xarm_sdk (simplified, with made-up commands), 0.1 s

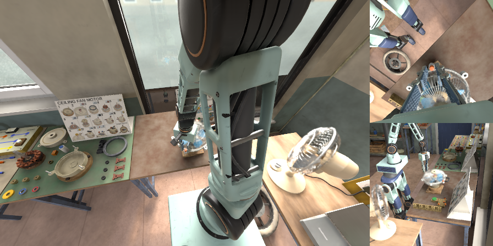R 331 58 189, 0 0 -100, 49 87 0, 25. Base. Camera -3 121 788, 65 -12 -75, -18 -98 0
arm.set_servo_cartesian([330.6, 57.8, 188.6, -179.9, 0.0, 150.5])
arm.set_gripper_position(154)
base.move(0.0, 0.0, 0.0)

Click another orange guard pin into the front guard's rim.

arm.set_servo_cartesian([339.1, 48.4, 228.0, -179.9, 0.0, 150.3])
base.move(-0.2, 0.2, 0.0)
